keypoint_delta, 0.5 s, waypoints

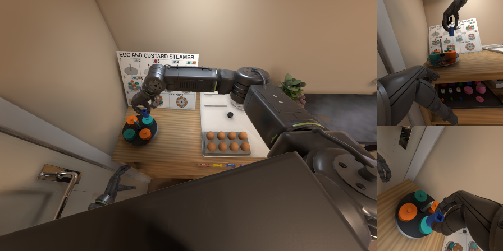R -199 462 337, 1 100 0, -100 1 6, 20, tips 13 23 104, 20 55 106, 5 56 105, -9 36 47, -18 35 43. L -264 623 83, 48 78 41, 33 27 -90, 81, tips 13 10 103, 18 -89 104, 3 -90 105, -11 -90 102, -24 -88 86. Base. Head -15 60. Camera 631, 0 87 50, 100 0 0

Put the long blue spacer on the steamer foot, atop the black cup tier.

R437492485485500505512499497t501511497i499494498m500496499r500500500l501499501 L500500500499500500499500500 B500500500 E501500
